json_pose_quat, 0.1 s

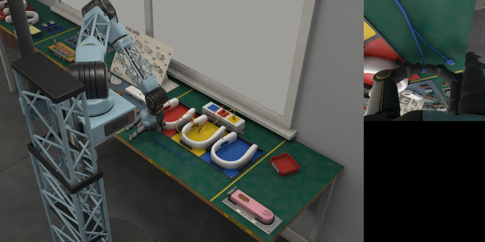R 452 164 31, 7 34 -94, -93 37 6, 4, tips 0 -17 158, 30 105 172, 0 11 160, -30 105 172. Base. Camera -637 -1230 1489, 54 57 -62, 73 -68 0
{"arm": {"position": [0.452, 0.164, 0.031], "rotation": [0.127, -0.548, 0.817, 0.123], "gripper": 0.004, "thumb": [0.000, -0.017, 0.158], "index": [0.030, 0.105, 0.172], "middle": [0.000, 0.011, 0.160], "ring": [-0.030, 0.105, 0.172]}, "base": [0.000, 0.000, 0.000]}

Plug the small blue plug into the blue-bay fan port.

{"arm": {"position": [0.453, 0.163, 0.071], "rotation": [0.127, -0.540, 0.822, 0.126], "gripper": 0.000, "thumb": [0.000, -0.008, 0.153], "index": [0.030, 0.105, 0.171], "middle": [0.000, -0.001, 0.154], "ring": [-0.030, 0.108, 0.170]}}
